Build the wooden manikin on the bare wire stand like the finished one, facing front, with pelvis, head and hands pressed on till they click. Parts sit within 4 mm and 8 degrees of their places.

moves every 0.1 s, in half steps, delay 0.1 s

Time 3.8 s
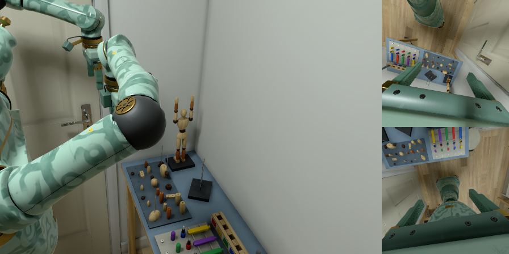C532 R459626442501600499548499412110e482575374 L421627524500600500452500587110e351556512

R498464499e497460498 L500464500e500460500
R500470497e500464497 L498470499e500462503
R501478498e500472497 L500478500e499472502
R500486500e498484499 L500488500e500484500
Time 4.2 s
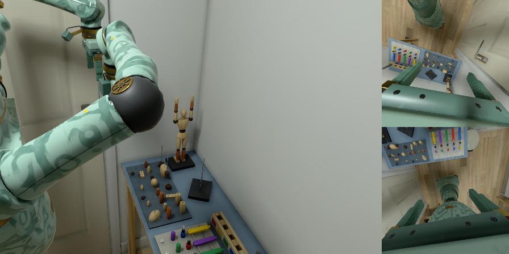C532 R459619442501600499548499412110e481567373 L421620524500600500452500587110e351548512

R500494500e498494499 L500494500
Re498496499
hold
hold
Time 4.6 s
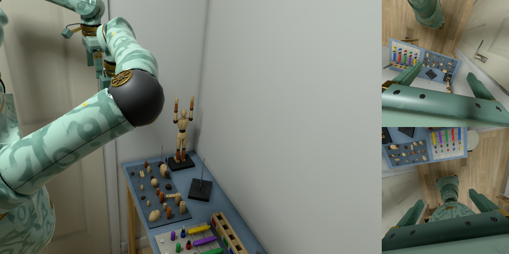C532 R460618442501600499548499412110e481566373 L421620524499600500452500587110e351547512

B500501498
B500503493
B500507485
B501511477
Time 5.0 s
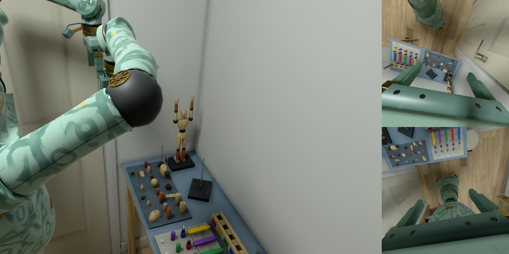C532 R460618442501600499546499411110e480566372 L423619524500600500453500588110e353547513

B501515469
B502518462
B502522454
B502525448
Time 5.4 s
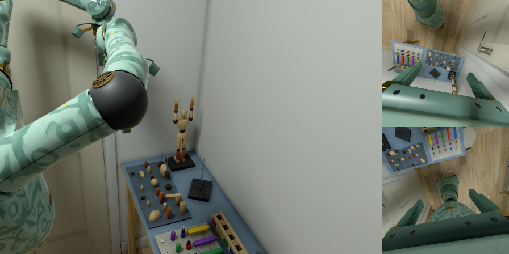C532 R460618440501600499536499407110e473566369 L433619526500600500463500593110e362547523

B503527442
B503529437
B504532431
B504535426
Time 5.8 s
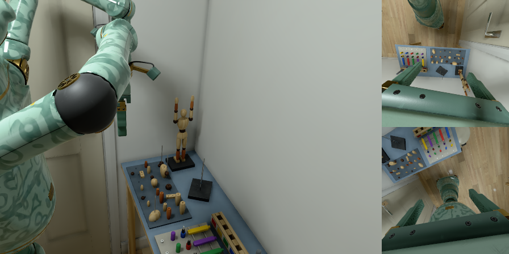C532 R461618436501600499518499402110e460566364 L450619526500600500481500598110e380547536

B504536423
B504538419
B505538419
B505540415
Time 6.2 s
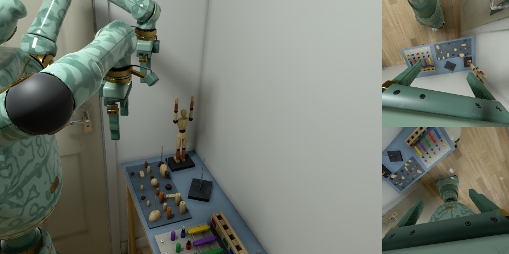C532 R461618432500600499495499400110e443566362 L471619522500600500505500600110e406547548

B505540415
B505540414
B505539416
R500500500502500501500 B505539417
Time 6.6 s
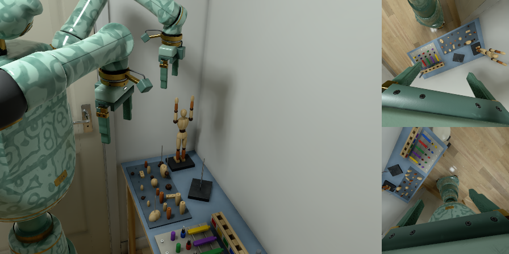C532 R460618427500600499470499405110e425566364 L492619512500600500530500595110e435547553

B505538420
B504536424
B504535427
B504532432
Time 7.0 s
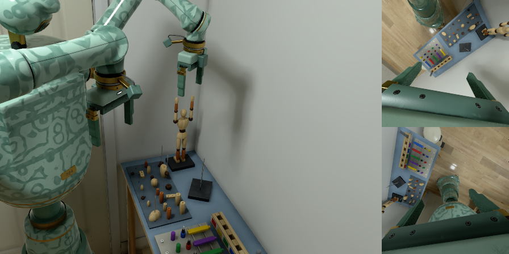C532 R458618424500600500449500414110e409567370 L509619498500600500551500586110e463547552

R497498498 B503530436
B503527441
B502525447
B502521455
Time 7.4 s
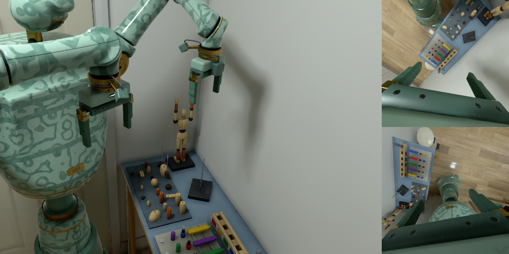C532 R456618421500600500434500424110e398567376 L519619485500600501565500576110e483547546

B502518463
B501514470
B500511478
B500507485
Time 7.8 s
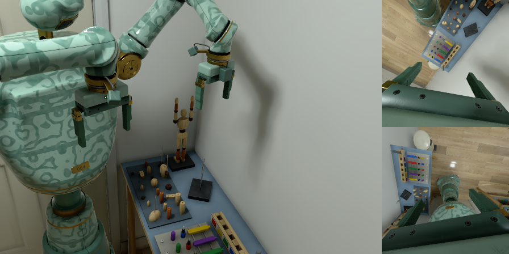C532 R454618420499600500428500431110e393567381 L524620478500600501572500569110e493547542

hold
hold
R498500499
hold
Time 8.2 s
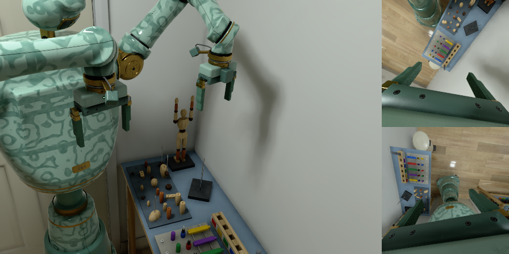C532 R454618419500600500427500432110e392567382 L524619477500600500573500568110e495547541

hold
L496510512500498500460e508512516
L490526525502496501460e520530534
L484550543500494503460e531550554
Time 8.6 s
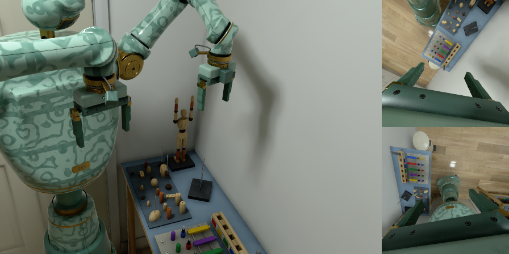C532 R454618419500600500427500432110e392567381 L523622479500600501572500570071e497550545

L481570558500492503460e525554562
L478582565502488504500e516552560
L476588569503488502500
L474588567503488502500
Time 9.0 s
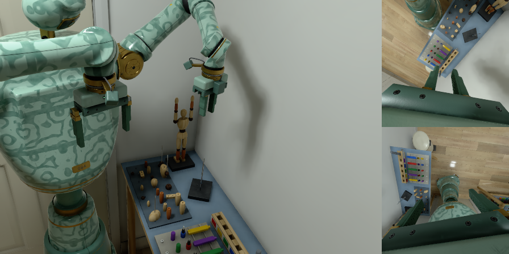C532 R454618420500600500427500432110e392567381 L519639492497600502566500575031e501562558

L472586566505486503500
L472586566504486505500
L472588566504486505500
L471586565504486505500
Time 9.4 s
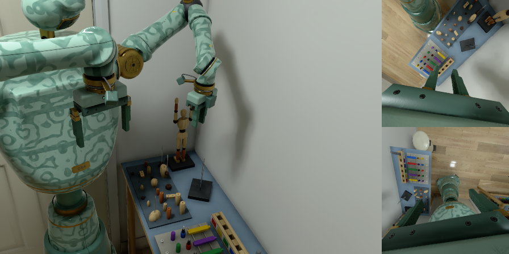C532 R454618419500600500427500432110e392567381 L513658507494600504559501581031e500571568

L470586567504484505500
L469586568504482505500
L467586567504482505500
L464586568504480505500
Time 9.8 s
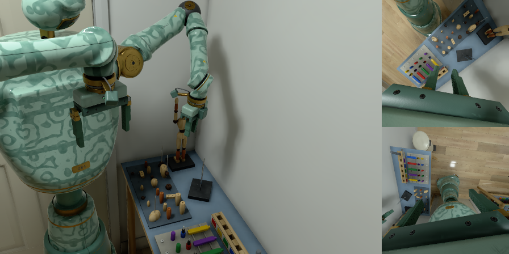C532 R454618419500600500427500432110e392567381 L506677521489599505548501588031e499575572

L465584566504480505500
L465584566504480505500
L464584565503480507500
L462584567504478508500
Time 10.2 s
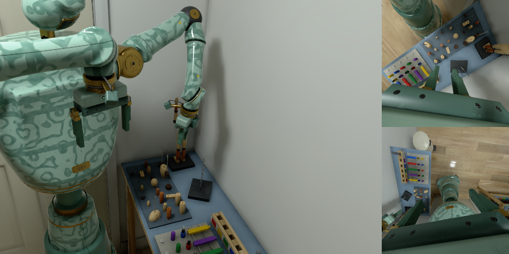C532 R454618419500600500427500432110e392567381 L499695535484599505534501594031e501581573

L462584567504478508500
L462584564503478507500
L460582563503478507500
L452572557501480506500
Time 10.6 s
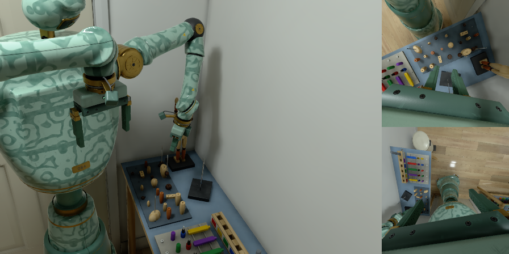C532 R454618420500600500427500432110e392567381 L490713549478597504519500598031e504592574

L444562548501484506500
L449536530500492503500
L462516515
L479504502501498498500
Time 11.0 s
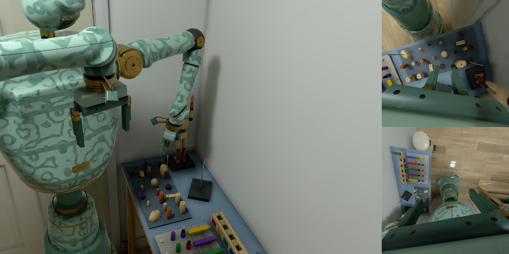C532 R454618420500600500427500432110e392567381 L480722557475597502511501599031e504600575

hold
hold
hold
hold
hold
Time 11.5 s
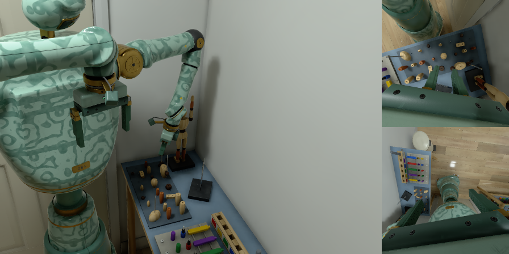C532 R454618419500600500427500432110e392567381 L479722557476597502511500599031e504601576

hold
L493500503500506500495
L486502502500512500500
L474512501500520500500
L467522501500528500500
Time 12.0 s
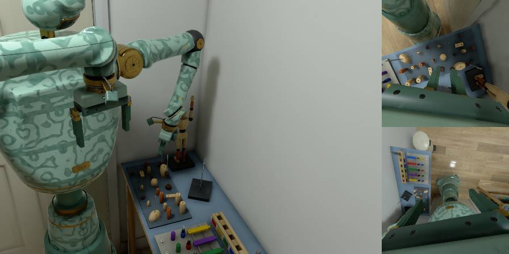C532 R454618419500600500427500432110e392567382 L476724557476597505519500598026e504603576

L462530502500534500500
L459534503500536500500
L461536507500536500500
L463536508501536498500
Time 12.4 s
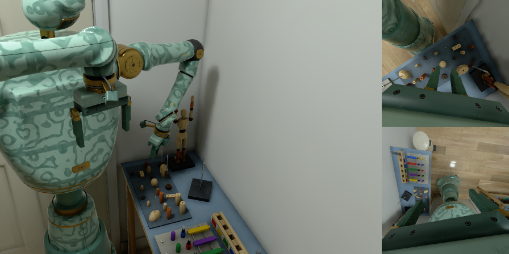C532 R454618419500600500427500432110e392567381 L468731558477597510544501590026e505613575

L464538509501536498500
L466540510500536500500
L470544515500536500500
L474546519501536498500
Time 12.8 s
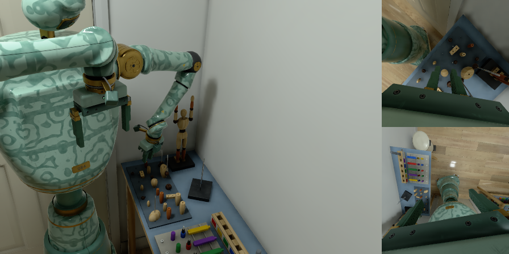C532 R454618419500600500427500432110e392567381 L461740560481597516566500575026e503625574

L478548521501536498500
L481552523500536500500
L486556527498536499500
L489558529498536499500
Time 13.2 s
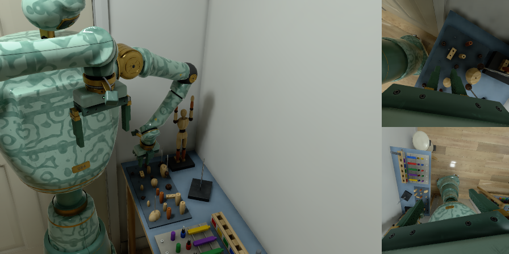C532 R454618419500600500427500432110e392567381 L457751565487597520584500555026e499637572

L489556529500536500500
L490550527501532498500e483546483
L493538520501524498500
L496524512500514500500
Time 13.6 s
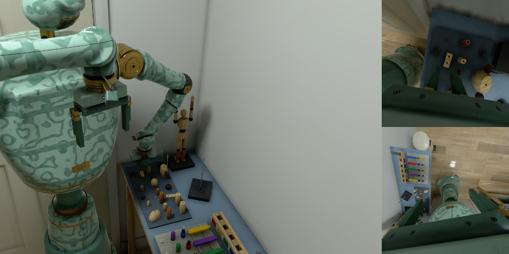C532 R454618420500600500427500432110e392566381 L455762571492597523594500534026e496646569

L498512506500508500500
hold
hold
hold
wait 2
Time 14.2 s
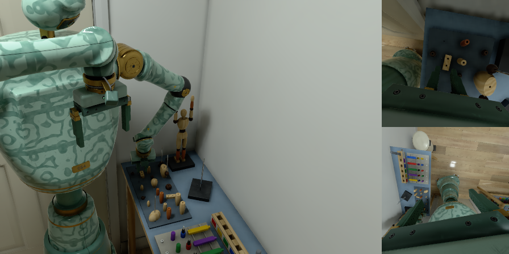C532 R454618419500600500427500432110e392566381 L455763572492597523595500531026e495648569

hold
L500510503
L503522507
L501534506
L500538503
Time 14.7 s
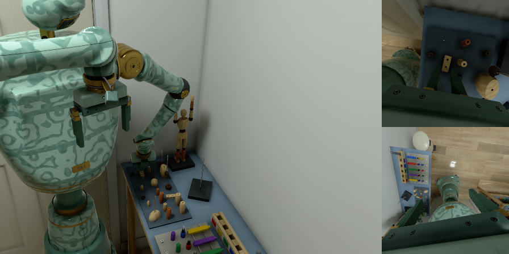C532 R454618419500600500427500432110e392566381 L455767573492597523595500531026e493651568

L500532500
L500522500
L500510500
L500504500
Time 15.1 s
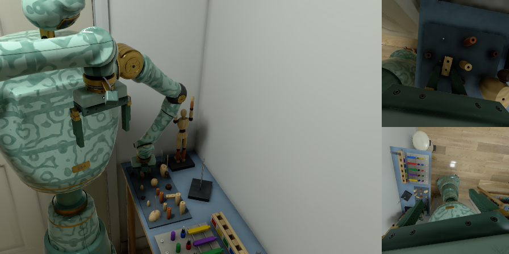C532 R454618419500600500427500432110e392566381 L455773573492597523595500531026e491654566

hold
L500500500500500500474
hold
hold
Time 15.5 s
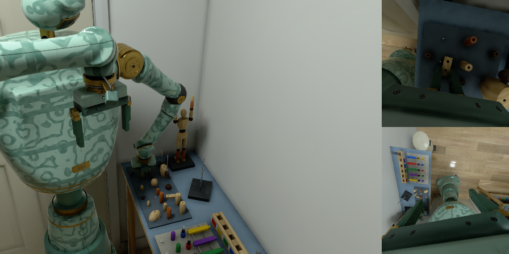C532 R454618419500600500427500432110e392566381 L455773573492597523595500531017e491655566

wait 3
L500486500
L502468501500502500500
L511442498500510500500
L524420497500518500500
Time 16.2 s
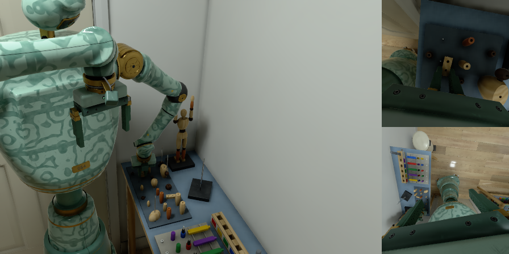C532 R454618419500600500427500432110e392567381 L455768573493597523596500529017e494649569

L537408497500528500500
L546404494500534500500
L547412492500538500500
L547420492500538500500
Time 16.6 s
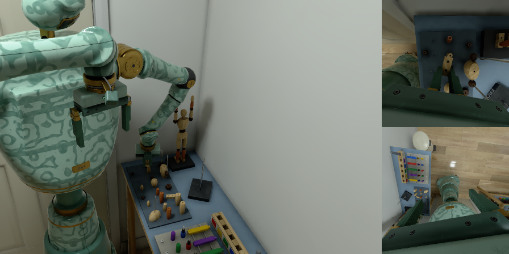C532 R454618419500600500427500432110e392566381 L464749571497597524600500509017e502632573

L546430494500538497500
L546436494500538497500
L546444491500538500500
L544452490500538500500
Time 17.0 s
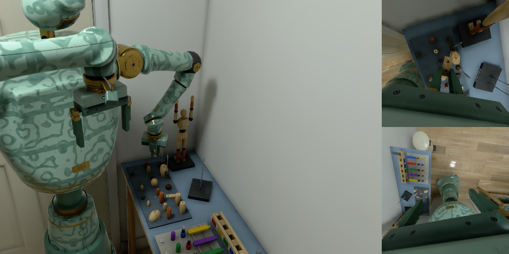C532 R454618420500600500427500432110e392566381 L473734570505597524598500481017e504617575

L543460491500538500500
L543464491500538497500
L540470492500538497500
L540474492500538500500
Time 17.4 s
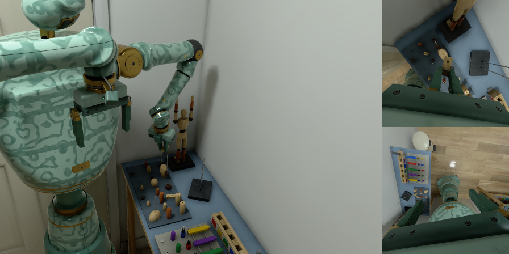C532 R454618419500600500427500432110e392566381 L483726567511597522589500455017e504608576

L539480491500536500500
L540484489500536500500
L537490489500538500500
L537494489498538499500
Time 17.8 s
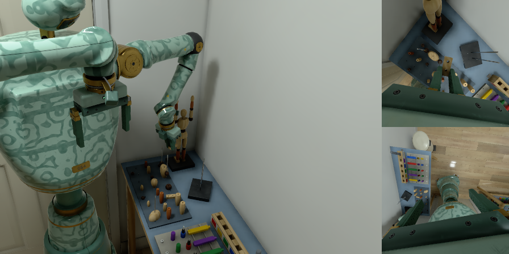C532 R454618419500600500427500432110e392566381 L491722565516597518573501432017e504602576

L537496489500536497500
L537498489500536497500
L535502488500538500500
L534504490500538500500
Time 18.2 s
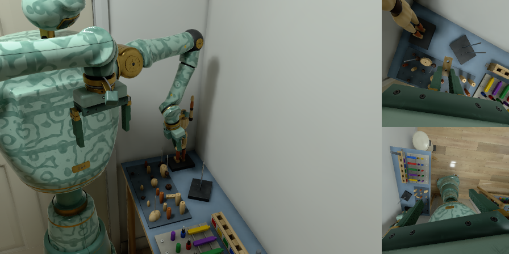C532 R454618419500600500427500432110e392566381 L499722563521597512552500414017e504600576

L534504490500536500500
L534504490500536497500
L535504488500538497500
L534504490500536500500e499498502
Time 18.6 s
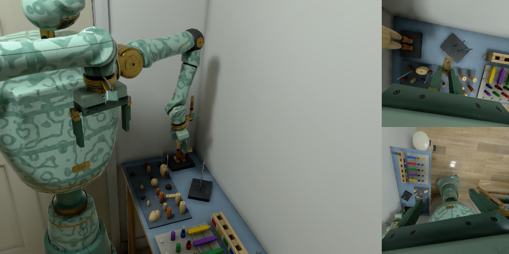C532 R454618419500600500427500432110e392566381 L507723561524597506526500403017e504600576

L534504490500536500500e499498502
L534504487500536500500e500500500
L531504488500536500500
L530504489498532499500
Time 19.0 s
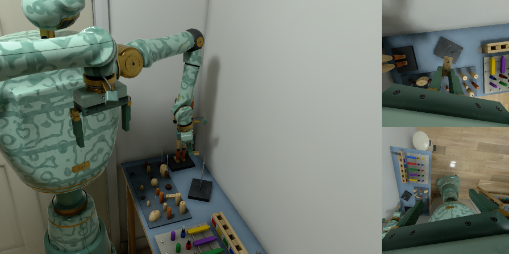C532 R454618419500600500427500432110e392567381 L514724558524597500499500400017e504600576

L523502495498524499500
L516502494500514500500
L507500497501506498500
L503500500501502498500
